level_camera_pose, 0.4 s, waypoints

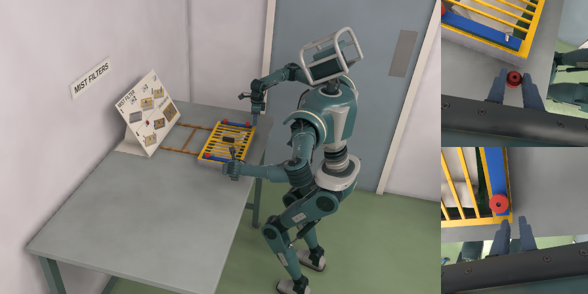R 204 1102 1822, 0 100 0, 12 0 99, 16. L 94 1128 1433, 9 65 75, 99 -1 -11, 25. Base. Camera 1171, 1 57 82, 100 -2 0
R551776706500600500512500599016 L524782608509565575599499489025 B500500500

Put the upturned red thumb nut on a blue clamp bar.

R551775706500600500512500599016 L514780593504598517599498489016
